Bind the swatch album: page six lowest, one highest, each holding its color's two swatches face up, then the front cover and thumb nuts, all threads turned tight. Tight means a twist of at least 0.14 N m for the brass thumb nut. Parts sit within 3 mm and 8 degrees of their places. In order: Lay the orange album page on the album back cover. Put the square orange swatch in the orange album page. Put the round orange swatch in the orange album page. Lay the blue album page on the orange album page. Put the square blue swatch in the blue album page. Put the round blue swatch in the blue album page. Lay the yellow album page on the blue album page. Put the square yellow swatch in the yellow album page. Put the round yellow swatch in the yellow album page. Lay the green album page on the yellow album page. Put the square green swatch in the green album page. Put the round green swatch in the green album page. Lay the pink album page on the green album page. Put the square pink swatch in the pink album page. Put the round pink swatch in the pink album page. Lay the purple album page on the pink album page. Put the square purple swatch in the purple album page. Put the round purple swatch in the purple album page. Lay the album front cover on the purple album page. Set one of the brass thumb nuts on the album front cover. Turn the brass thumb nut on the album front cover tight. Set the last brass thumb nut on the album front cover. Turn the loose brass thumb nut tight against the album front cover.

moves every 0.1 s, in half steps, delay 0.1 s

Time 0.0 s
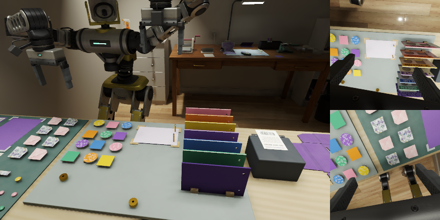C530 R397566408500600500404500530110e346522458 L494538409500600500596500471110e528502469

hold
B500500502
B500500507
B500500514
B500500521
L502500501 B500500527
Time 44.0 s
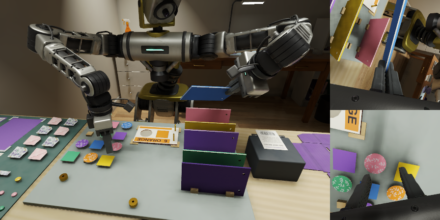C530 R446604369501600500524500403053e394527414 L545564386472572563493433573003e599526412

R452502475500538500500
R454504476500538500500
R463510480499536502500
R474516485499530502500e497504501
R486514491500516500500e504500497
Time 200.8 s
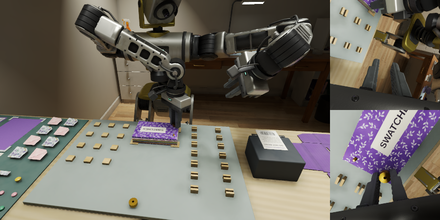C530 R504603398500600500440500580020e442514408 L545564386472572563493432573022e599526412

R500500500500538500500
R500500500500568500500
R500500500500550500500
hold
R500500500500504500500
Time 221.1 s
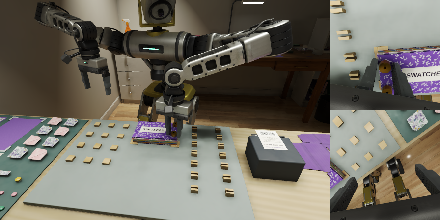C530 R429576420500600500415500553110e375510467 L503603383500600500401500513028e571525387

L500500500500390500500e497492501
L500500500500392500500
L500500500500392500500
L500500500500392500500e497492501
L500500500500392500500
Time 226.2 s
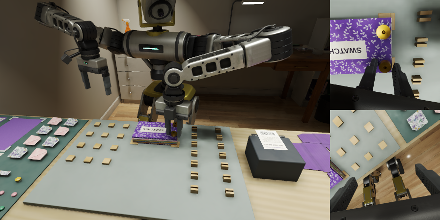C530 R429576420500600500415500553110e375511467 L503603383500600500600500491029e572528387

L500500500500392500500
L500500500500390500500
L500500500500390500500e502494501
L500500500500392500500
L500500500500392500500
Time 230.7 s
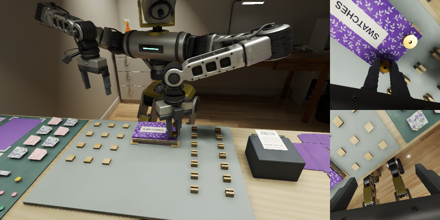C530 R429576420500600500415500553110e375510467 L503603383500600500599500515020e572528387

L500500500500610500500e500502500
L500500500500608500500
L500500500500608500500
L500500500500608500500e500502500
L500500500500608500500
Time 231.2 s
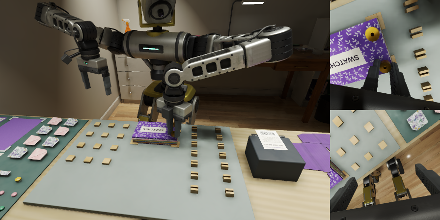C530 R429576420500600500415500553110e375511467 L503603383500600500555500416020e572529387

L500500500500602500500
L500500500500564500500
L500500500500522500500
hold
hold
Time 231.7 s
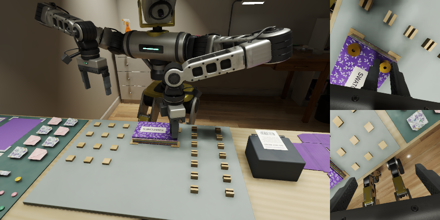C530 R429576420500600500415500553110e375511467 L503603383500600500519500402020e572530387

L500500500500498500510
L500500500500488500508
L500500500500452500500e496492500
L500500500500412500500
L500500500500394500500
L500500500500392500500e500496500
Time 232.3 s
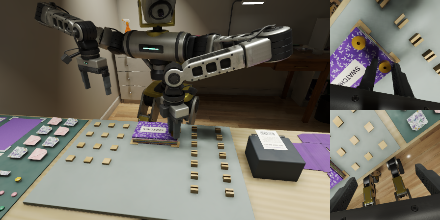C530 R429576420500600500415500553110e375511467 L503603383500600500561500421028e572529387

L500500500500392500500
L500500500500392500500
L500500500500392500500e497492501
L500500500500390500500
L500500500500390500500
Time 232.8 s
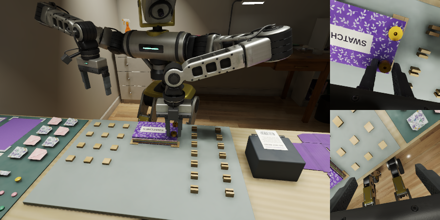C530 R429576420500600500415500553110e375511467 L503603383500600500599500512028e572528387

L500500500500392500500
L500500500500392500500e502494501
L500500500500392500500
L500498500500392500500
L500500500500390500500e497492501
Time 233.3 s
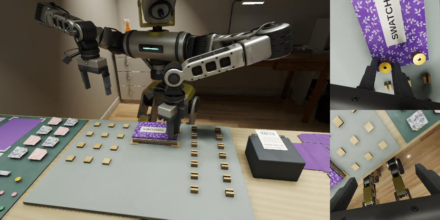C530 R429576420500600500415500553110e375510467 L503603383500600500541500591028e572527387

L500500500500390500500
L500500500500392500500
L500500500500392500500e502496501
L500500500500392500500
L500500500500392500500
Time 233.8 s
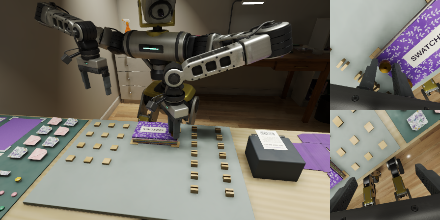C530 R429576420500600500415500553110e375510467 L503603383500600500442500581028e571526387

L500500500500392500500e497492501
L500500500500392500500
L500500500500390500500
L500500500500390500500e497494501
L500500500500392500500
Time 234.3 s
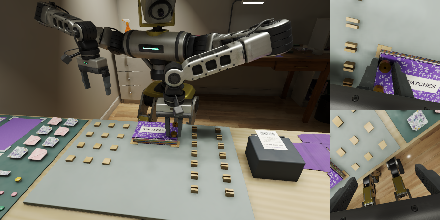C530 R429576420500600500415500553110e375510467 L503603383500600500400500491028e571525387

L500500500501392498500
L500500500501392498500e496492500
L500500500500392500500
L500500500500400500481
L500500500500438500500
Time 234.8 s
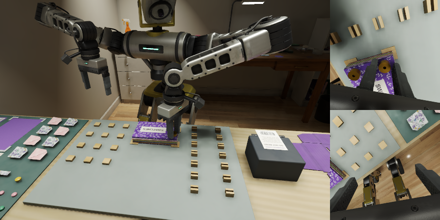C530 R429576420500600500415500553110e375511467 L503603383500600500463500407028e570523388

L500500500500488500500
L500500500500546500500e500498500
L500500500500588500500
L500500500500606500500
L500500500500608500500e500502500
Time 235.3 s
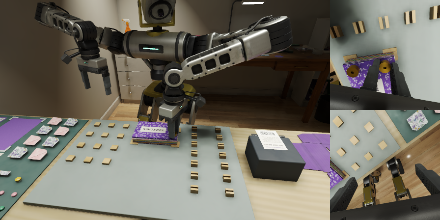C530 R429576420500600500415500553110e375511467 L503603383500600500433500426021e570524387

L500500500500608500500
L500500500500608500500
L500500500500610500500e503504499
L500500500500610500500
L500500500500608500500
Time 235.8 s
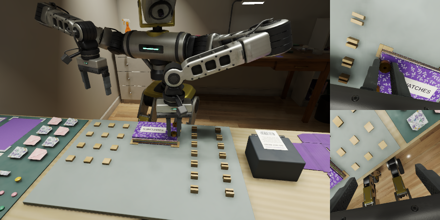C530 R429576420500600500415500553110e375510467 L503603383500600500402500520021e571525387

L500500500500608500500e500500500
L500500500500610500500
L500500500500610500500
L500500500500608500500
L500500500500608500500e500502500
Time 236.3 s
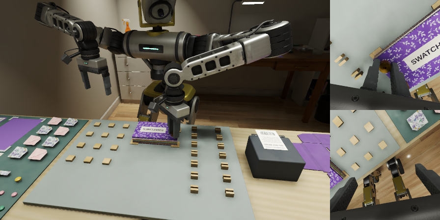C530 R429576420500600500415500553110e375511467 L503603383500600500467500595021e571527387

L500500500500608500500
L500500500500608500500
L500500500500608500500e500502500
L500500500500610500500
L500500500500610500500
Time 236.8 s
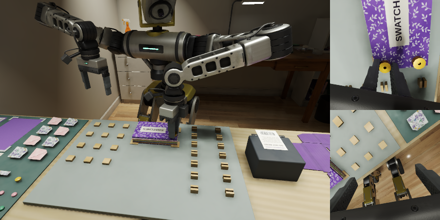C530 R429576420500600500415500553110e375511467 L503603383500600500564500577021e572528387

L500500500500608500500e500502500
L500500500500608500500
L500500500500610500500
L500500500500610500500e498502499
L500500500500608500500
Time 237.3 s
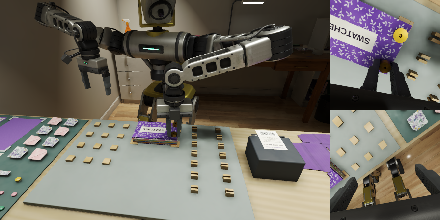C530 R429576420500600500415500553110e375511467 L503603383500600500599500483021e572529387

L500500500500608500500
L500500500500608500500e498502499
L500500500500608500500
L500500500500602500500
L500500500500564500500
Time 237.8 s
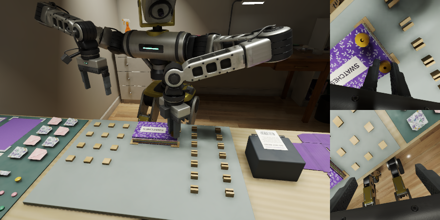C530 R429576420500600500415500553110e375510467 L503603383500600500529500404021e572530387

hold
hold
L500500500500500500500
hold
L500500500500500500510
L500500500500498500507
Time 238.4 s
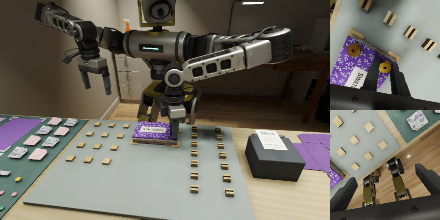C530 R429576420500600500415500553110e375510467 L503603383500600500519500402022e572530387

L500500500500488500500
L500500500500452500500e497492501
L500500500500412500500
L500500500500396500500
L500500500500392500500e496496500
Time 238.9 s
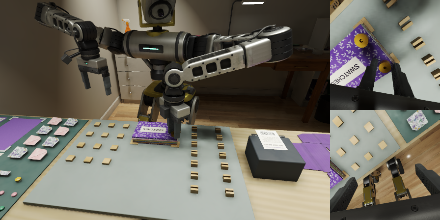C530 R429576420500600500415500553110e375511467 L503603383500600500576500435028e572529387

L500500500500392500500
L500500500500392500500
L500500500500390500500e500496500
L500500500500390500500
L500500500500392500500e497494501
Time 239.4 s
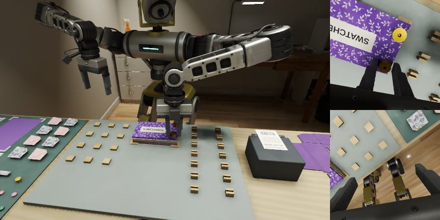C530 R429576420500600500415500553110e375510467 L503603383500600500595500532028e572528387

L500500500500392500500
L500498500500392500500
L500500500500392500500e500496500
L500500500500390500500
L500500500500390500500e497492501
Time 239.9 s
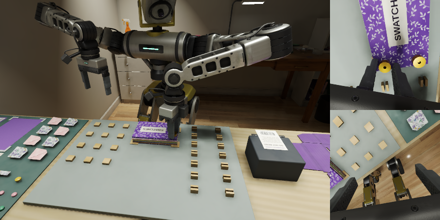C530 R429576420500600500415500553110e375510467 L503603383500600500531500595028e572527387

L500502500500392500500
L498500499500392500500
L500500500500392500500e502494501
L500500500500392500500
L500500500500392500500
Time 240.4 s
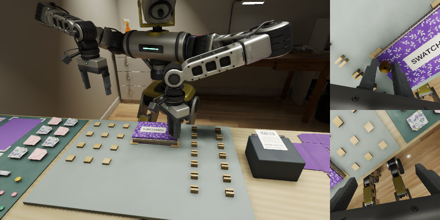C530 R429576420500600500415500553110e375510467 L503603383500600500434500575028e571526387

L500500500500392500500e497494501
L500500500500390500500
L500500500500390500500
L500500500500392500500e497492501
L500500500500392500500
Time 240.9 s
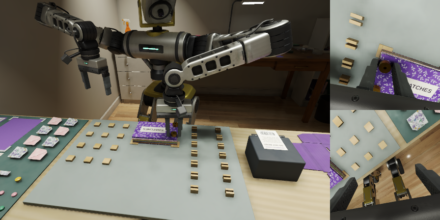C530 R429576420500600500415500553110e375511467 L503603383500600500404500472028e571525387

L500500500500392500500
L500500500500392500500e497492501
L500500500500392500500
L500500500500398500481
L500500500500438500500
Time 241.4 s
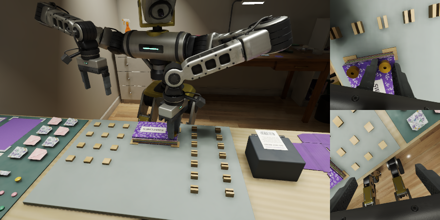C530 R429576420500600500415500553110e375511467 L503603383500600500469500405021e570523388

L500500500500488500500
L500500500500542500500
L500500500500584500500e500500500
L500500500500600500500
L500500500500604500500
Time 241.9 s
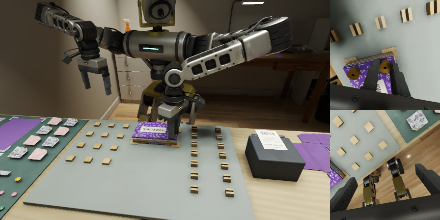C530 R429576420500600500415500553110e375510467 L503603383500600500428500431021e571524387

L500500500500604500500
L500500500500602500500e500500500
L500500500500602500500
L500500500500602500500
L500500500500602500500
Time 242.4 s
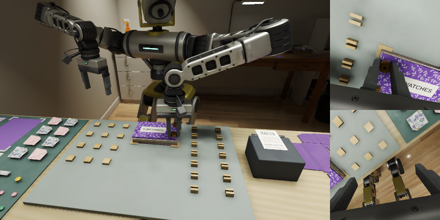C530 R429576420500600500415500553110e375510467 L503603383500600500402500522021e571525387

L500500500500604500500e500500500
L500500500500604500500
L500500500500602500500
L500500500500602500500
L500500500500604500500e500500500
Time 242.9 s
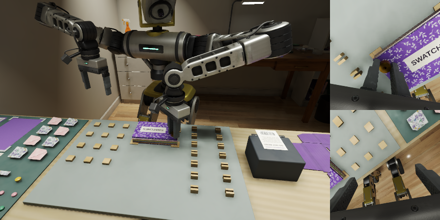C530 R429576420500600500415500553110e375511467 L503603383500600500473500596021e571527387

L500500500500604500500
L500498500500602500500
L500500500500602500500e503504499
L500500500499602502500
L500500500500604500500e500500500
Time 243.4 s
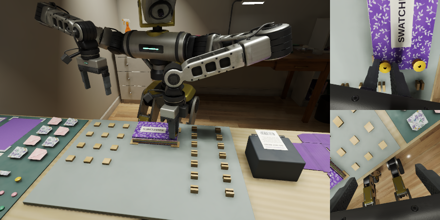C530 R429576420500600500415500553110e375510467 L503603383500600500557500582021e572528387

L500500500500604500500
L500500500500604500500
L500500500500604500500e500500500
L500500500500602500500
L500500500500602500500
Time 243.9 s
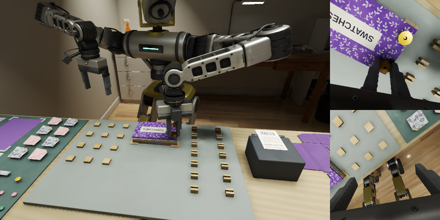C530 R429576420500600500415500553110e375511467 L503603383500600500599500490020e572528387

L500500500500604500500
L500500500500604500500e500500500
L500500500500604500500
L500500500500598500500
L500500500500560500500
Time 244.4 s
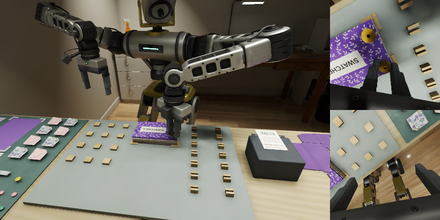C530 R429576420500600500415500553110e375510467 L503603383500600500557500418021e572530387

L500500500500522500500
hold
hold
L500500500500538500500e496494500
L500500500500568500500
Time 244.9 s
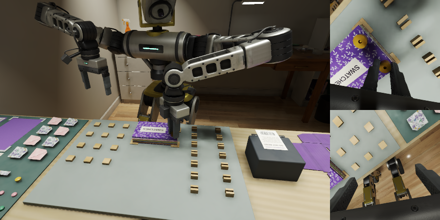C530 R429576420500600500415500553110e375511467 L503603383500600500539500408021e572529387

L500500500500550500500
hold
hold
hold
L500500500500500500513
hold
